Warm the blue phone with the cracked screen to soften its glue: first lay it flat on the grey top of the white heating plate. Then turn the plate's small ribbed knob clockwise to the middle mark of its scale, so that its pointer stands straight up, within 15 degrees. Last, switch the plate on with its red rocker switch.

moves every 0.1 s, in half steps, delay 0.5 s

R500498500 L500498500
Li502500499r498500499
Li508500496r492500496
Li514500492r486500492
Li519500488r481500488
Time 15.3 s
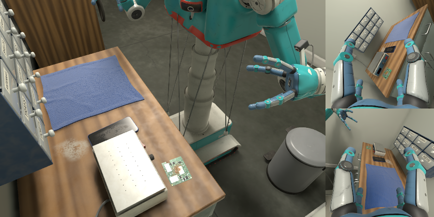C547 R452577466517528406407537494126t500427623i572500623m500572623r428500623e459625547 L554590355402517511513506599126t500573623i573500623m500427623r427500623e614628403

Li514500491r486500491
Li511500492r489500492
Li505500496r495500496
Li503500497r497500497
Lt500499500m500501500
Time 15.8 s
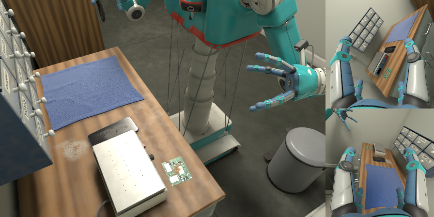C547 R452577466517528406407537494126t500427623i572500623m500572623r428500623e459625547 L554590355402517511513506599126t500573623i582500618m500427623r418500618e614628403

L490500501500498496500t500491500m500509500
L473504504503494490500t500488500m500512500
L453508506505490482500t500489500m500511500
L439512508505488478500t500492500m500511500
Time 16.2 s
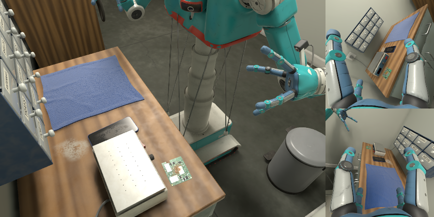C547 R452577466517528406407537494126t500427623i572500623m500572623r428500623e459625547 L554590355402517511513506599126t500573623i595500609m500427623r405500609e614628403

L429516509507486474500t500494500m500511500
L420518509509484471500t500495500m500510500
L416516509508482468500t500495500m500504500
L414518508507482467500t500494500m500504500e468486433
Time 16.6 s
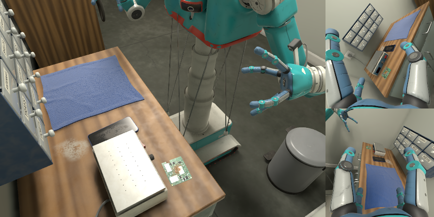C547 R452577466517528406407537494126t500427623i572500623m500572623r428500623e459625547 L549591355403521509510504599112t500563624i596500608m500437624r404500608e614628403

L414518508507482470500t500501500m500506500e453484424
L413516509507482470500t500491500i499500502m500521498r501500501e443478417
L415518510508482468500t500498500i501500500m500500499r499500500e429472413
L416518509508482468500m500498500e413470416
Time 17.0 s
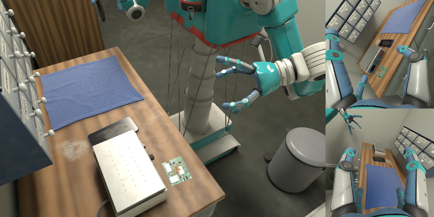C547 R452577466517528406407537494126t500427623i572500623m500572623r428500623e459625547 L533596357409541500499498600092t500555624i596500608m500449623r404500608e613627398

L413518509508484468500t500501499m500490500e404462421
L412516511507484470500m500495500r501500501e412440418
L414516512507484470500e417418418
L415518510508484468500e411412429
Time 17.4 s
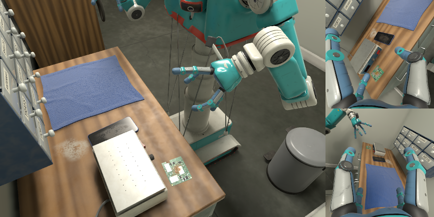C547 R452577466517528406407537494126t500427623i572500623m500572623r428500623e459625547 L514600359421561491485494599074t500548624i596500608m500461623r404500608e604623381

L415518510508482468500e399416447
L414518512507482470500e391424466
L417524510509484471500e392436485
L423530508512488470500e396456503
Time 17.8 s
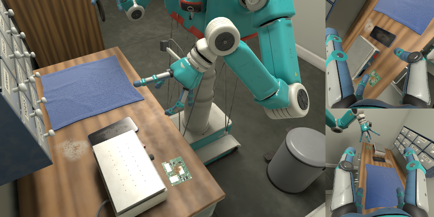C547 R452577466517528406407537494126t500427623i572500623m500572623r428500623e459625547 L496605360439578486471494595082t500548623i597500608m500453623r403500608e584614363

L432540504513490468500e406468515
L441552500515492469500e416484525
L455554496515494472500
L466554495514496474500
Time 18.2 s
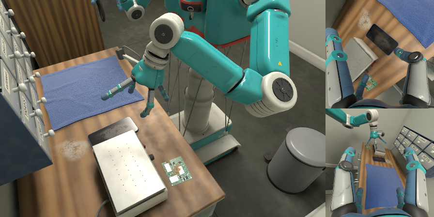C547 R452577466517528406407537494126t500427623i572500623m500572623r428500623e459625547 L477610362461591484457497590083t500548623i597500608m500452623r404500609e563596351

L473548495511496481500
L482544495508498486500
L493534496504500493500
L496522498501500498500
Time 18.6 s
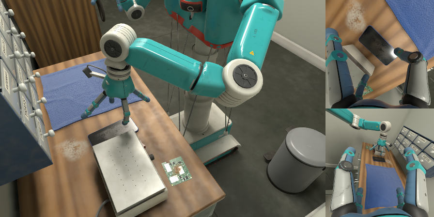C547 R452577466517528406407537494126t500427623i572500623m500572623r428500623e459625547 L463621362485599492449499586083t500548623i597500608m500452623r404500609e542588353

L500510500
hold
L503498499
hold
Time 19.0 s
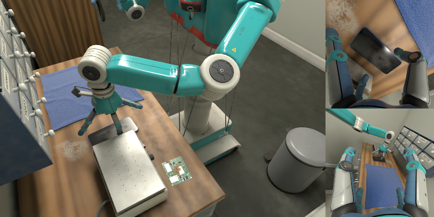C547 R452577466517528406407537494126t500427623i572500623m500572623r428500623e459625547 L458632361500600500447500585083t500548623i597500608m500452623r404500609e531588359

hold
hold
L502496501
L502494501
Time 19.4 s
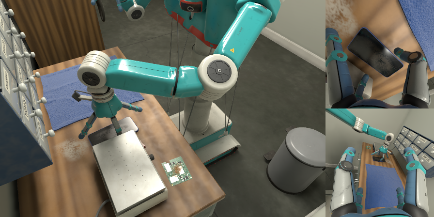C547 R452577466517528406407537494126t500427623i572500623m500572623r428500623e459625547 L458634360500600500447500585083t500548623i597500608m500452623r404500609e530589360

L502494501
hold
L502496501
hold
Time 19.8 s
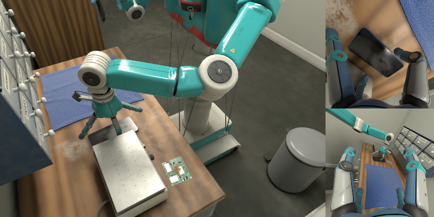C547 R452577466517528406407537494126t500427623i572500623m500572623r428500623e459625547 L458634360500600500447500585083t500548623i597500608m500452623r404500609e530589360

L500498500
L496508498501498498500
L492516498501496498500
L492518498
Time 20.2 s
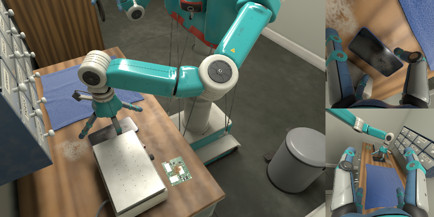C547 R452577466517528406407537494126t500427623i572500623m500572623r428500623e459625547 L458634360500600500447500585083t500548623i597500608m500452623r404500609e530589360

L496518498
L500518500
L502518501
L502514501
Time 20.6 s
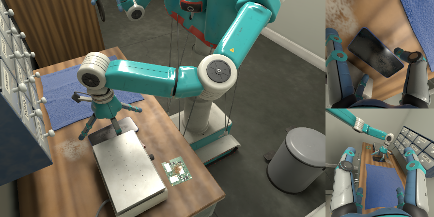C547 R452577466517528406407537494126t500427623i572500623m500572623r428500623e459625547 L458635360501600500446500584083t500548623i597500608m500452623r404500609e530589360

L502510501
L502506501
L502504501
L502502501502498501500
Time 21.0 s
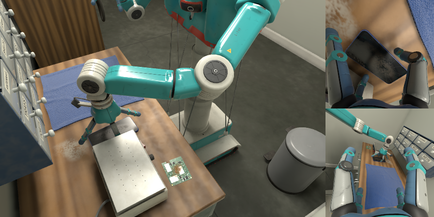C547 R452577466517528406407537494126t500427623i572500623m500572623r428500623e459625547 L457640359501600500446500584083t500548623i597500608m500452623r404500609e529591362

hold
L502502501
Lm500500501
L502504501t500494500m500506501
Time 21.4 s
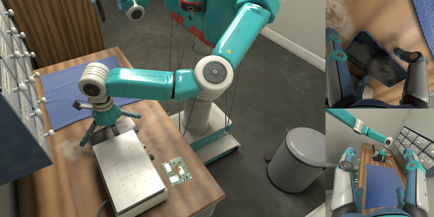C547 R452577466517528406407537494126t500427623i572500623m500572623r428500623e459625547 L457642360501600500446500584083t500548623i597500608m500452623r404500609e529592362

L502506501500500500500m500505501
L502508501498500499500t500495500i499500501m500509500r501500501
Lt500489499i496500503m500519498r503500503
Lt500483497i494500505m500528494r506500505
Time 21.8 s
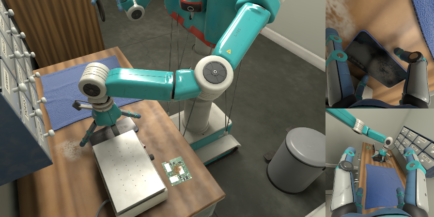C547 R452577466517528406407537494126t500427623i572500623m500572623r428500623e459625547 L456642360500600500445500584083t500548623i597500608m500452623r404500609e529592362

Lt500482497m500525494r506500505
Lt500480496i495500504m500522494r506500504
Lt500481496i495500504r505500504
Lt500481496i495500504m500522494r506500504
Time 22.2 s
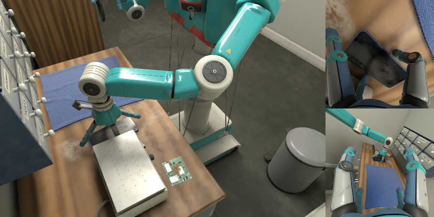C547 R452577466517528406407537494126t500427623i572500623m500572623r428500623e459625547 L456642360501600499445501583075t500544623i596500608m500455623r404500609e528591362

Li494500504r506500504
hold
hold
L502494501501502498500i497500502r503500501
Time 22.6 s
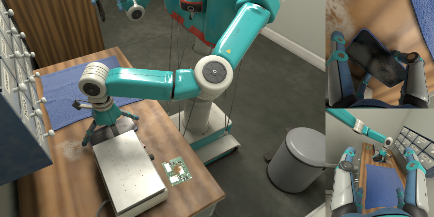C547 R452577466517528406407537494126t500427623i572500623m500572623r428500623e459625547 L456642360500600500445500584064t500541623i590500614m500463622r411500615e528592362

L499478506500506500500
L497458510498510504500i497500501m500523494r503500501
L496444511497516505500i499500500m500524493r504500502
L498440508494524506500t500483496i499500500r505500502
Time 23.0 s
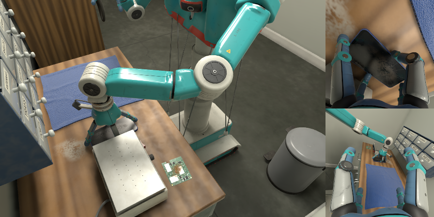C547 R452577466517528406407537494126t500427623i572500623m500572623r428500623e459625547 L456642360500600500445500584064t500541623i584500618m500463622r417500619e528592362

L500442504493528510500t500484496i497500502m500523494e509486487
L501442498492532511500
L506446494491534513500
L507450488489534512500i498500501
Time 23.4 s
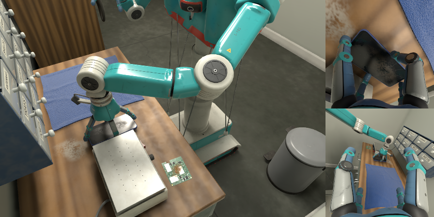C547 R452577466517528406407537494126t500427623i572500623m500572623r428500623e459625547 L456637361499600499450500587064t500539623i581500620m500462623r420500620e528590362

L511456483488534509500
L514460474490534506500
L518466467489534503500
L521472461489534503500
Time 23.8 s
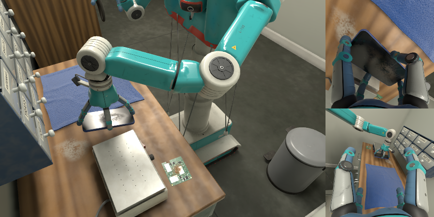C547 R452577466517528406407537494126t500427623i572500623m500572623r428500623e459625547 L455625361491599494470503595064t500539623i581500620m500462623r424500621e530586359

L523476458487534502500
L525480454488534500500
L525482454492536498500
L524486456493536496500
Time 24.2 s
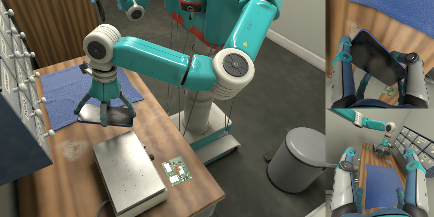C547 R452577466517528406407537494126t500427623i572500623m500572623r428500623e459625547 L458616357483598489495510599064t500539623i581500620m500462623r424500621e536582354

L524488456494536494500
L522492455496536491500
L521494457497536489500
L520498459498534487500
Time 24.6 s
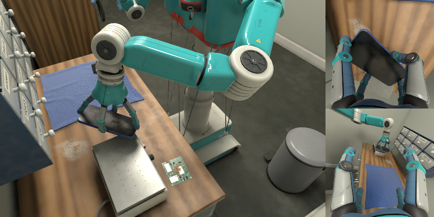C547 R452577466517528406407537494126t500427623i572500623m500572623r428500623e459625547 L462612347479597486521519596064t500539623i581500620m500462623r424500621e543577349

L521500461500534488500
L521504461500534487500
L518508462503534486500
L515514467505534487500
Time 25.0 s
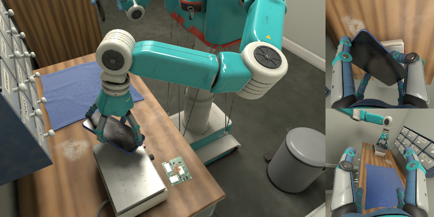C547 R452577466517528406407537494126t500427623i572500623m500572623r428500623e459625547 L467611337481597487547520586064t500539623i581500620m500462623r424500621e548574347

L515518472505534487500
L512520477507528488500
L509520484506522489500
L506516489505516491500
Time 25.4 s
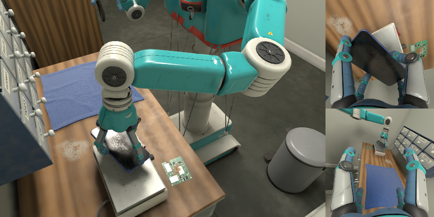C547 R452577466517528406407537494126t500427623i572500623m500572623r428500623e459625547 L471612328488599491569515571064t500539623i581500620m500462623r424500621e548571346

L506510494504512493500
L504502497
hold
hold
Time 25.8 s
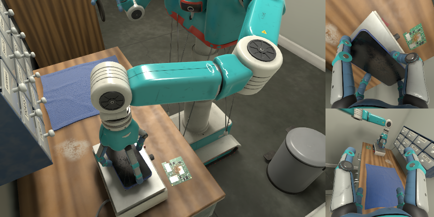C547 R452577466517528406407537494126t500427623i572500623m500572623r428500623e459625547 L474617322496600498584504553064t500539623i581500620m500462623r424500621e545571347

L502496501
L502500501
L500506500
L500508500501502503500
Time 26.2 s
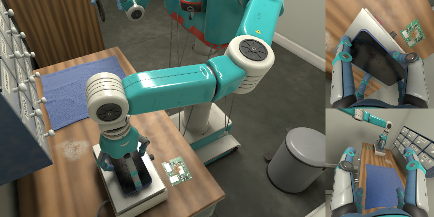C547 R452577466517528406407537494126t500427623i572500623m500572623r428500623e459625547 L475620321501600500588499547064t500539623i581500620m500462623r424500621e541571349

L502508501
L502506501
L502508501
L502512501
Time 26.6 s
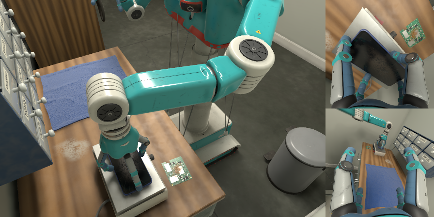C547 R452577466517528406407537494126t500427623i572500623m500572623r428500623e459625547 L475620321500600500588500547064t500539623i581500620m500462623r424500621e541571349

L500496500500500500500
hold
L502492501t500485497i498500501m500522494r503500502
hold
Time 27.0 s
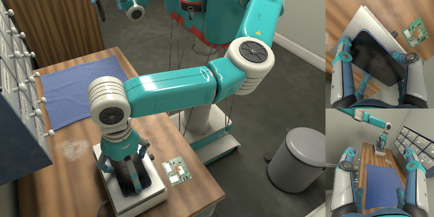C547 R452577466517528406407537494126t500427623i572500623m500572623r428500623e459625547 L475622321499600500589501546064t500539623i580500620m500462623r423500621e542572349

Lr504500502
hold
Lt500488497m500517496r503500501
L502498501t500496499i499500500m500506499r501500500
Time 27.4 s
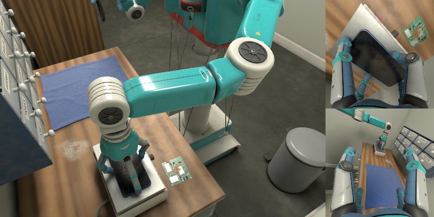C547 R452577466517528406407537494126t500427623i572500623m500572623r428500623e459625547 L474622321499600499589501547064t500539623i580500620m500462623r421500620e542572349

Lt500501500i499500500m500499500r499500500
Lt500502500i500500501m500498500r500500501
L502496501t500503500i499500501m500497500r500500501
Lt500504500i500500501m500496500
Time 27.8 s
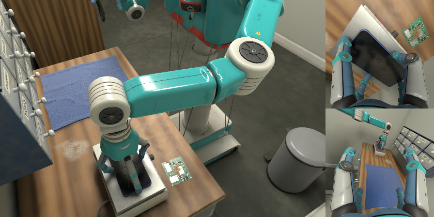C547 R452577466517528406407537494126t500427623i572500623m500572623r428500623e459625547 L474622321499600500589501547064t500539623i580500620m500462623r421500620e542572349

Lt500506500i507500495m500493500r493500495
Li508500495r489500492
Li512500491r487500491
Li511500492
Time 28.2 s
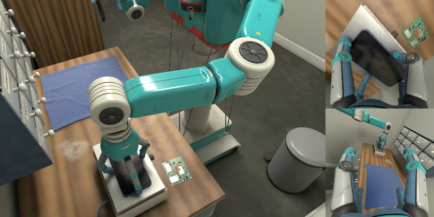C547 R452577466517528406407537494126t500427623i572500623m500572623r428500623e459625547 L475622321499600500589501546069t500542623i580500620m500460623r420500620e542572349

L502496501r494500495
L502484501i505500496r497500497
L502470501
L509460505496500507500
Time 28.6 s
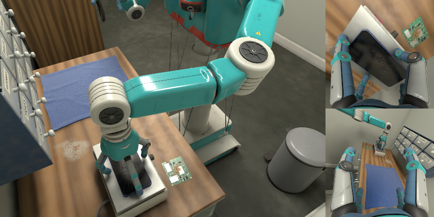C547 R452577466517528406407537494126t500427623i572500623m500572623r428500623e459625547 L475622321499600500589501547080t500547623i586500617m500453623r413500615e542572349

L518458510491498516500
L529466514488498523500
L535476519486500529500
L536486522485500533500
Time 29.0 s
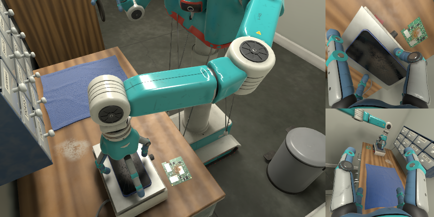C547 R452577466517528406407537494126t500427623i572500623m500572623r428500623e459625547 L475620321499600500589501547082t500548623i595500609m500453623r405500609e542572348

L538490523482500533500
L539496524483500532500
L539502524485500533500
L539510524485500533500
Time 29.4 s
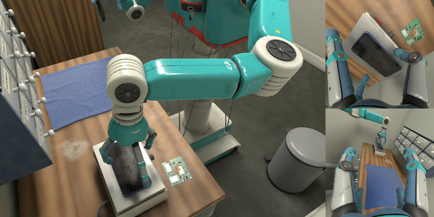C547 R452577466517528406407537494126t500427623i572500623m500572623r428500623e459625547 L478613323486599492587516546082t500548623i596500609m500453623r404500609e553570345

L541518525483498532500
L541526525483498532500
L539532524483500532500
L532540520485502528500
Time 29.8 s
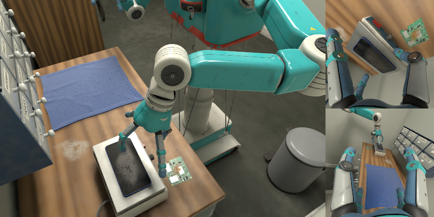C547 R452577466518528406407537494126t500427623i572500623m500572623r428500623e459625547 L486612328463591480580542543082t500548623i596500609m500453623r404500609e575568343

L524544515487500525500
L516540509489500519500
L511532504492500514500
L506518501495500509500
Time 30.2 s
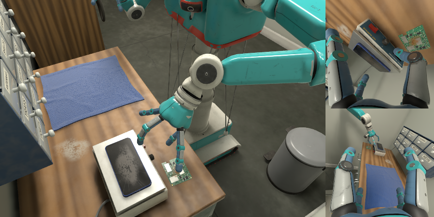C547 R452577466518528406407537494126t500427623i572500623m500572623r428500623e459625547 L494617333443576469567565537082t500548623i596500609m500452623r404500609e594563345

hold
hold
hold
hold
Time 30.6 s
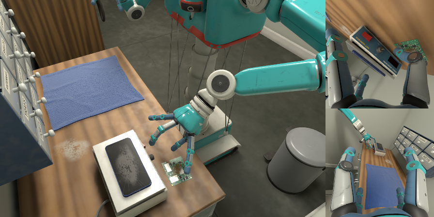C547 R452577466517528406407537494126t500427623i572500623m500572623r428500623e459625547 L498626336431563464555578530082t500548623i596500609m500452623r404500609e603567349

hold
L500500500
hold
L500498500
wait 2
